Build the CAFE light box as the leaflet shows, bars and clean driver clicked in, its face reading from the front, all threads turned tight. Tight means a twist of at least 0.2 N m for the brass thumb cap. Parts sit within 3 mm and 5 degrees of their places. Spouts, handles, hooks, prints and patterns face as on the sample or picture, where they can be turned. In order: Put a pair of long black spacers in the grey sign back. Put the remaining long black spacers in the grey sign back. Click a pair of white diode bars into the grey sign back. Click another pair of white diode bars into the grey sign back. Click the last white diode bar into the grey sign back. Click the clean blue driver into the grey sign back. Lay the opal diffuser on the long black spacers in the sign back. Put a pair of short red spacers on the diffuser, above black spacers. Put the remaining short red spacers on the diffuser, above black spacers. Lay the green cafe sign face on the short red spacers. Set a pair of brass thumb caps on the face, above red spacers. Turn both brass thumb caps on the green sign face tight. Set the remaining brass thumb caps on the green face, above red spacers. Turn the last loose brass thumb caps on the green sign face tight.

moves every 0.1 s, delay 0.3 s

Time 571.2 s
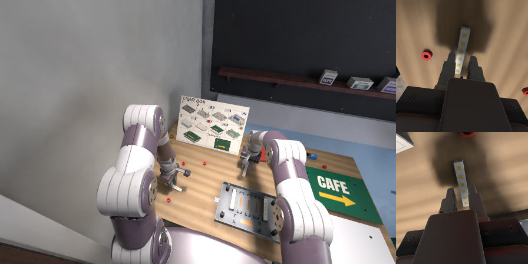C545 R569690371500600500590500457025e562592315 L468690346500600501546499589025e467567322

R500509499 L500509499
R500510499 L500505498
R500509499
R500505499
R500502499
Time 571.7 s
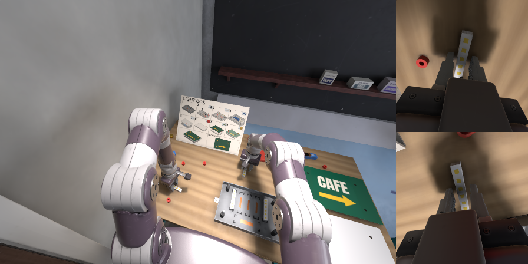C545 R569695370500600500590500457030e563596316 L468697345500600500546500589030e467573326

hold
hold
hold
R500498499500500500478 L500499499500500500478
hold
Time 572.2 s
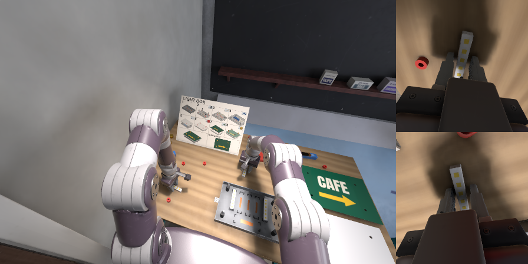C545 R569698370500600500590500457030e563597316 L468697345500600501546499589030e467573326

hold
hold
R500493497 L500493500
R500481494 L501481500
R498473482500499500500 L509473497500503500500
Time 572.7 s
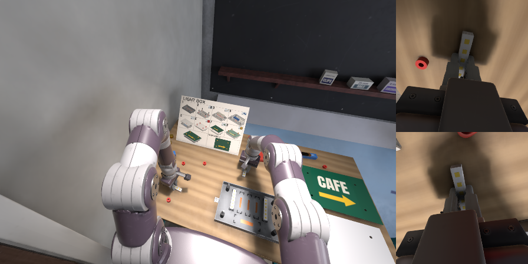C545 R569698370500600500590500457015e563597316 L468697345500600500546499589015e467573326

R496474463500498500500 L524473492500508500500
R494480449500496500500 L537480489500517500500
R493487442499495500500 L544489488500527500500
R493492441499494500500 L545496489500535500500
R493494441499495500500 L544499489499538500500
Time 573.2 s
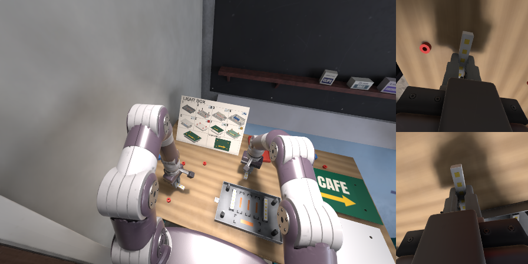C545 R567687357500600501591500459015e562579309 L477687343500600501556499583015e473564319

R492497441499495500500 L543499489499538499500
R492502442499496501500 L543499489500538499500
R494510454 L543500488500538499500
R498520476499499500500 L543500488499538499500
R500520493 L544500489499536499500
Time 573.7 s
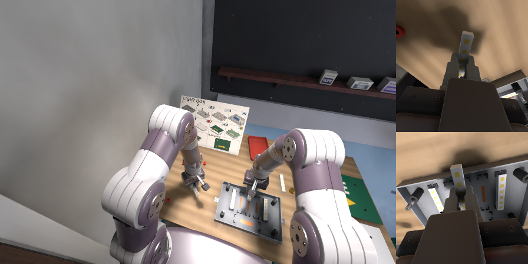C545 R563685328500600501595500468015e560565297 L499685338499600501595500531015e488564314

R500511499 L547500489499532499500
R499502499 L543499489500525499500
L534499490500514499500
L521499493500506499500
L509500497
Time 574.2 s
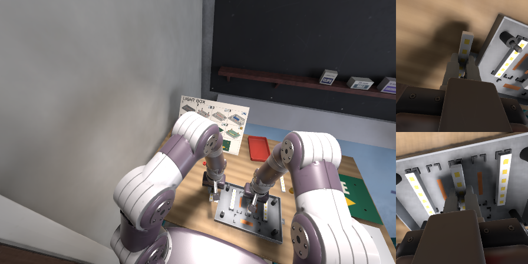C545 R562692322500600500595500469015e560569299 L522685332500600500596500473015e501566308

hold
hold
hold
hold
hold
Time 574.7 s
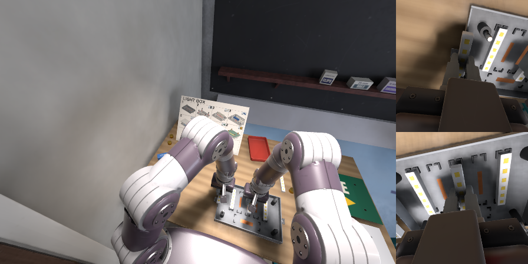C545 R562692322500600500595500469015e560569299 L528685331501600500595500468015e504567307

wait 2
R499504500 L499499499
R498508500
R499509500
R499507499
R499505499
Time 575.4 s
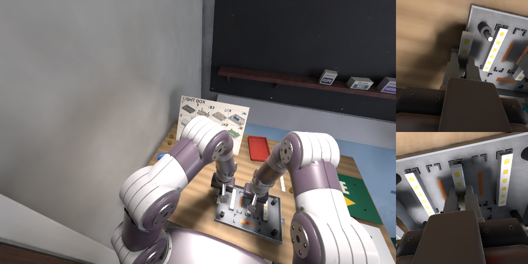C545 R562694322500600500595500469015e560570301 L528685331501600500595500468015e504567308

R499505500
R500506500
R500508500
R500511499
R500512499
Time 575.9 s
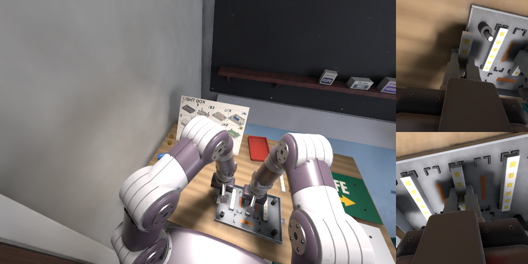C545 R562697323500600500595500469015e560573303 L528685331501600500595500468015e504567308

R500512500
R500511500
R500508500
R500503500
R500500500
R500498500
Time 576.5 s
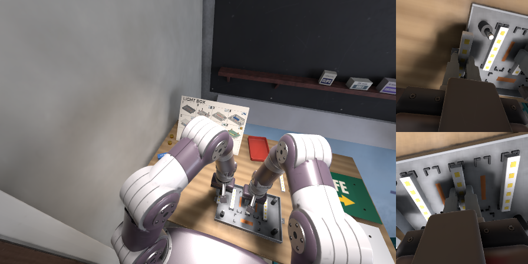C545 R562697323500600500595500469015e560573303 L528685332501600501595500468015e505567309

R500497500
hold
hold
R500499499
hold
hold
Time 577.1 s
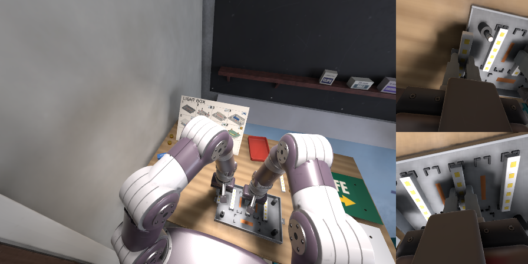C545 R562697322500600500595500469015e560573302 L528685331501600500595500468015e504567307

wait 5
R500499499500500500510
hold
hold
R501493500 L500492499
R503482502 L500480499
R514477508 L506473498
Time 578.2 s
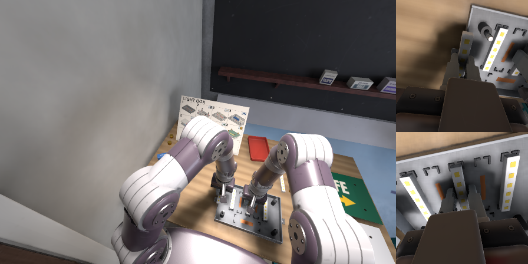C545 R562697322500600500595500469025e560573302 L528685331501600500595500468015e504567307

R530480516500499500500 L515475495
R542487522 L528490493
R546493524500498500500 L539510491
R547496525500497500500 L544524489
R546496525500497499500 L543530489
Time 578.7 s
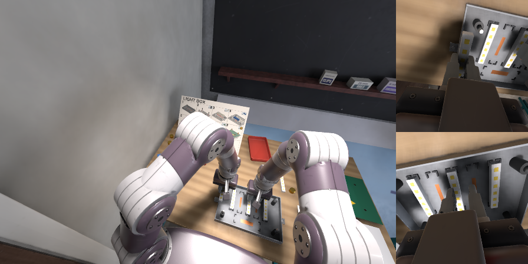C545 R571688327500600500595500469025e567568299 L532675330501600501595500468015e504562303

R546495524500497499500 L533529491
R545495524500497499500 L519525494
R545497525500497499500 L507517497
R544500525
R536506520501499499500
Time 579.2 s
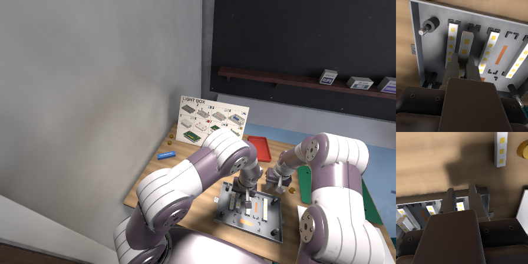C545 R595686340499600500597501474025e580574301 L552688325500600500595500468015e518575303

R522512512 L499499499
R510511505
R502505502
hold
hold
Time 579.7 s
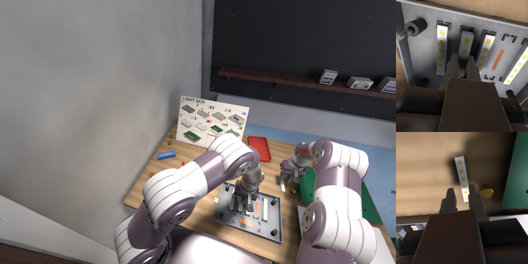C545 R613689349499600500597501476025e588586304 L553691325501600500595500468015e518577303

hold
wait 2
R498498500
hold
R498499500
hold
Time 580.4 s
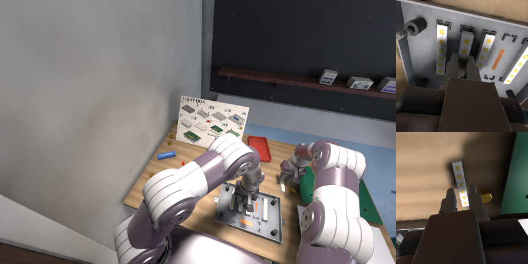C545 R613690350500600500597500476025e588586304 L553691325500600500595500468015e519577303

hold
R498507498500500500505 L499504500
R498514498 L498508500
R498517498 L498509500
R499514499 L499507500
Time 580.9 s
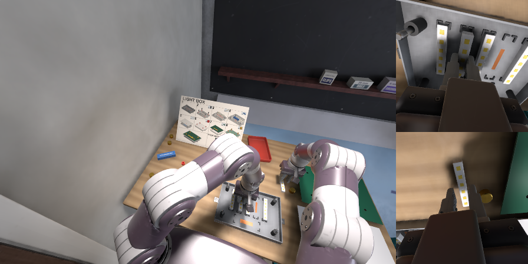C545 R613690350500600500597500476028e588587304 L553692325501600500595500468015e519577303

R499508500 L499506499
R499504499 L499505499
R499501499 L499506499
L499508499
L498511499
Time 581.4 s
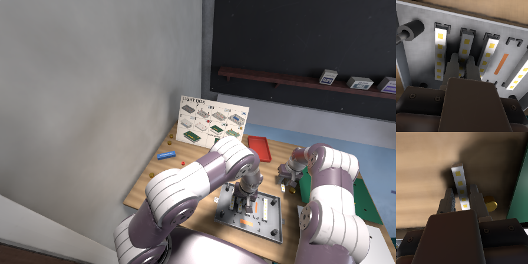C545 R613697350500600500597500476030e589591306 L553696325500600500595500468015e520580304

L498512500
L498512500
hold
L499508499
L499503499
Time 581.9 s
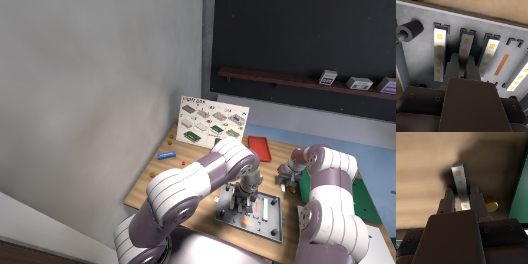C545 R613698350500600500597500476030e590592307 L553696326501600500595499468015e521581306

L499500499
L499498499
hold
hold
hold
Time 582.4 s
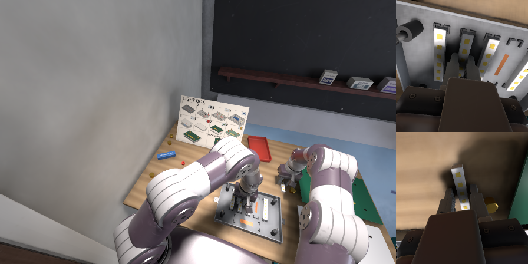C545 R613698350500600500597500476030e589592306 L553696325500600500595500468015e520580304

hold
R499499499500500500478 L499497500500500500510
hold
L498498499
hold
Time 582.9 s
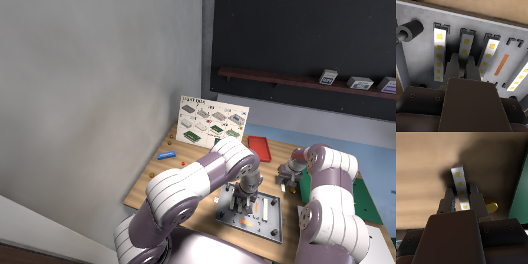C545 R613698349500600500597500476030e589591305 L553696325500600500595500468024e520580304

hold
hold
hold
hold
R498493499 L499493500
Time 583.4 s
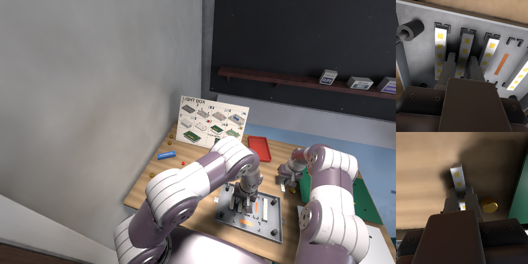C545 R613698349500600500597500476015e589591306 L553696325500600500595500468025e520580304

R496482499 L499481500
R486474496 L490473502500499500500
R469474491500501500500 L474474505500497500500
R455479487500502500500 L459481510500493500500
R449486484499502500500 L451491513500487500500
R450492479499503500500 L447498514500481500500
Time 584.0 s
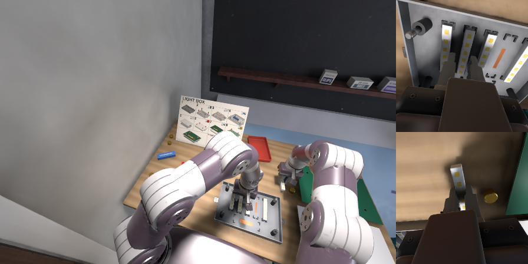C545 R607689348500600501597500476015e584582304 L548687326501600500595500470025e514572303

R453494473499503501500 L446501513500475501500
R458494465500503501500 L447501514500470501500
R463494459500503501500 L447501515500467501500
R467499457 L448501518500465501500
R471506458499501500500 L449501522501465501500
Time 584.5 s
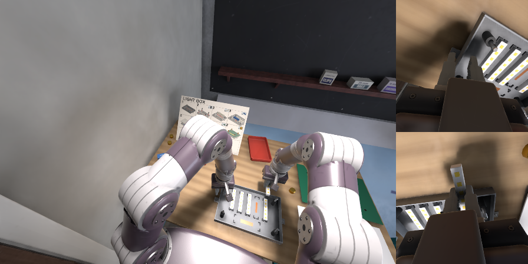C545 R583685336501600501596500471015e571569299 L522685334501600500600499506025e500566309

R479513468499501500500 L451501525501464501500
R490519483 L453501529500464501500
R497518495 L456501532500465501500
R500510499 L457501534500465501500
L459501536501464501500
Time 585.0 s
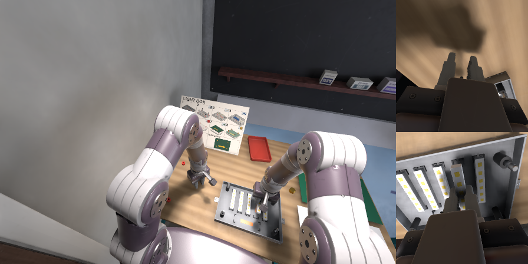C545 R571689319500600500595500469015e566566296 L497685346501600500577499564025e485565318

L460501537501464501500
L461501539501465501500
L463501541501466501500
L465501543500468501500
L466501544500471501500
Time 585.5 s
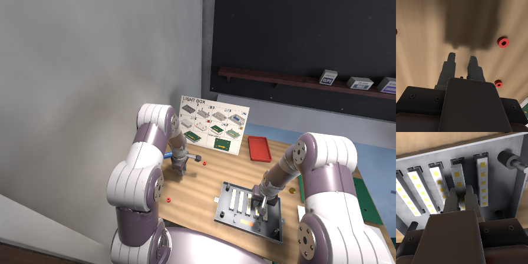C545 R571692319500600500595500469015e566568297 L475686365501600500524500597025e471570327

L467501544501477501500
L468501543501483501500
L472501538501489501500
L479501530
L487500519501498500500
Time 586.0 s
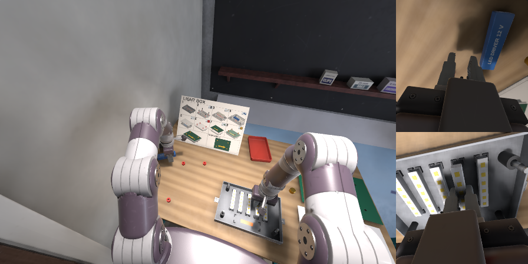C545 R571692319500600500595500469015e566568297 L458687387500600500478501598025e461581337

hold
L499499501
L500499499501500501500
hold
hold
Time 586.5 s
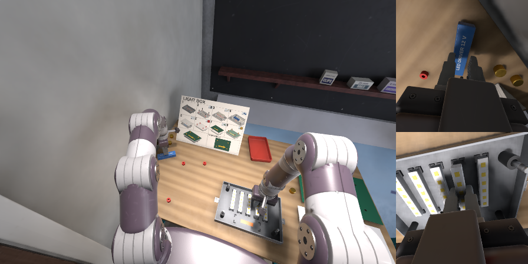C545 R571692319500600500595500469015e566568297 L452687396501600500473500596025e458587341

hold
L501499499
R502500499
L502499499
hold
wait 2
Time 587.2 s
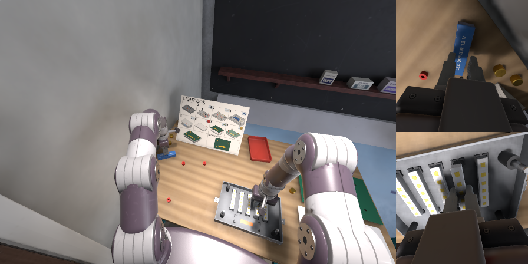C545 R571692319500600500595500469015e566568297 L452687396500600501473499596025e458587341

L500498499500500500519
hold
L500499499
hold
R500501498 L500502498
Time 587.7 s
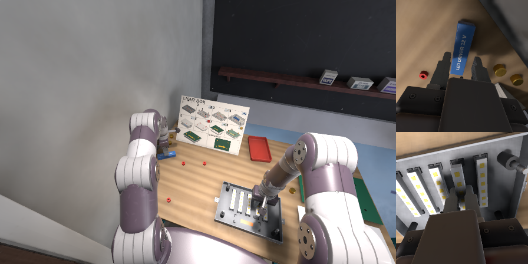C545 R571692319500600500595500469015e566568297 L452687396500600500473500596044e458587341

R501506498 L500506497
R501509498 L500509496500501500500
R501508498 L500508498
R500507499 L500509499
R500506499 L500512499
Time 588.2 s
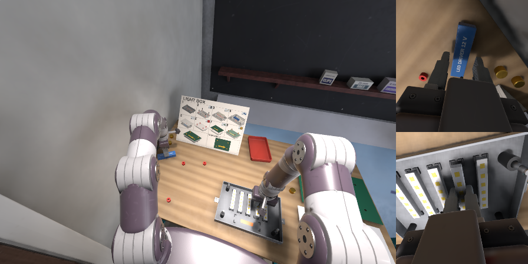C545 R571694319500600500595500469015e567570298 L452690395500600500474500596044e458589341

R500506499 L500513499
R500507499 L500510499
R501509499 L501505499
R501511498
R501512498
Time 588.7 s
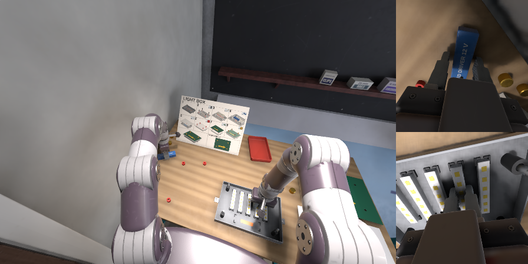C545 R572697319500600500595500469015e567573300 L452696396500600500474500597044e458593343

hold
R500510498
R500505498
R500502498 L501499500
R500499498
R500497498
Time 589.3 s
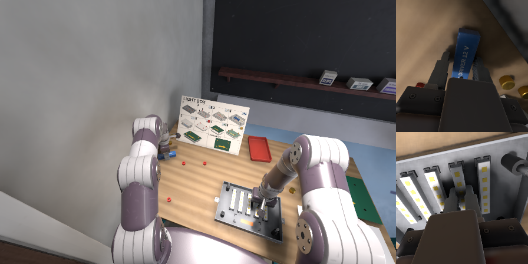C545 R572697319500600500595500469015e568573300 L452697396500600500474500597044e458594343

hold
hold
hold
hold
hold
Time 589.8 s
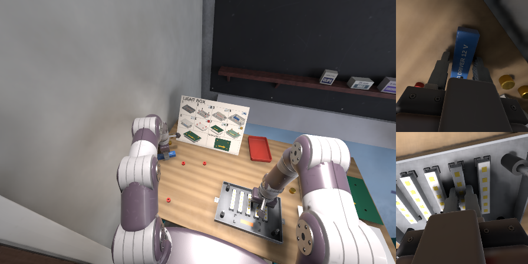C545 R571697318500600500595500469015e567572299 L452696395500600500474500597044e457593342

R500499499500500500500
hold
hold
hold
R500499499500500500510 L500499499500500500475
hold
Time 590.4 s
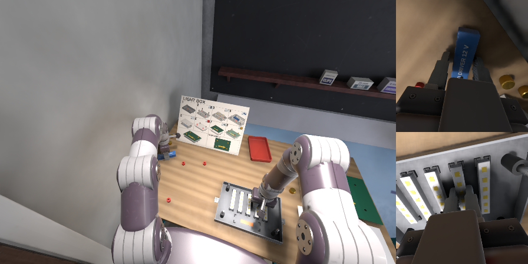C545 R571697319500600500595500469015e567572299 L452697395500600500474500597044e457593343

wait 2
R501499499 L501498499
R502491498 L501488499
R505480496 L501475499
R519478489500500501500 L511470489501508500500
R534482482500500502500 L525473476500518500500
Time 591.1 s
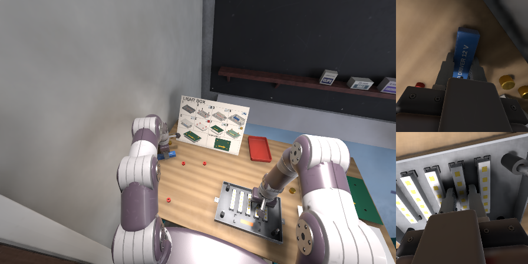C545 R571696319500600500595500469025e567571299 L452696395500600500474500597029e458592342

R544488478501500503500 L532482471500528500500
R547493478501500504500 L530490474499535500500
R547496481501500505500 L524496478499539500500
R548496486502500505500 L520499480499541500500
R549496489502500505500 L519499482499541500500
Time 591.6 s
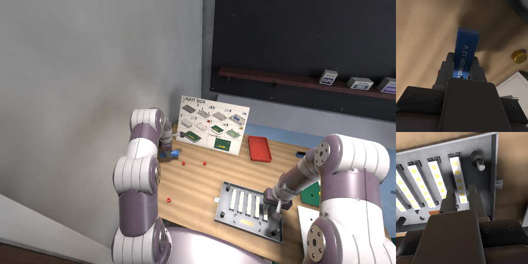C545 R586687312497600501595504469025e579564289 L461685387500600502503498600029e464578336

R550496492501500505500 L518498482500540500500
R551496496501499504500 L518498483500540500500
R552496498501499504500 L518499483499540500500
R551496501501500504500 L518498483499540500500
R550497502501500503500 L517498483500540499500
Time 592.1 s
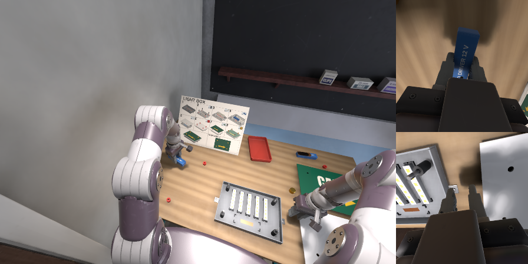C545 R611685306486599504594514469025e597568280 L472684378500600501569499572029e470573331

R541497502 L517498483500540499500
R529497502 L517498483500540500500
R516498502 L517498483499540500500
L517499484499540500500
L517498484500540500500
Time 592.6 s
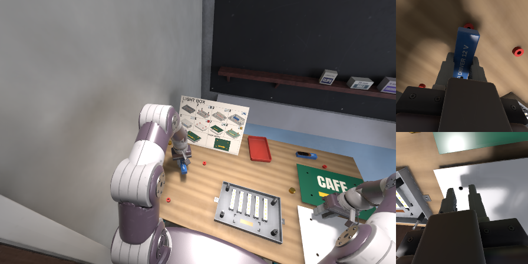C545 R635684306480598506593520470025e608576277 L481684369500600501600500507029e475570327

L517498483500541500500
L517498483500541500500
L517498484500540499500
L517498483499540500500
L517498483500540500500
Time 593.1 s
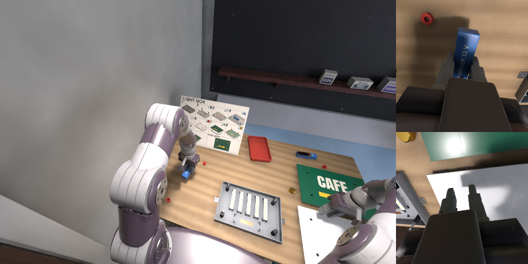C545 R638683307481598506593520470025e609576277 L491683361500600501578501438029e481567323

L518499482500540500500
L519498482500540499500
L524498477499539500500
L529498473500537500500
L528498474500528499500
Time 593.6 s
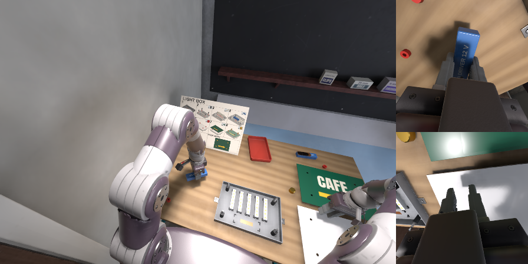C545 R638684307481598506593520470025e609576277 L501683352500600501516501401029e487565318

L523497478499515499500
L513498486499506499500
L504499494
hold
L499499500500499500500
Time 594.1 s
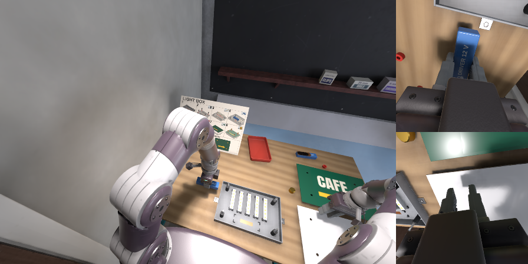C545 R637684307481598506593520470025e609576277 L514682340500600501468501405029e494564312

hold
L499499499
hold
hold
L498499500
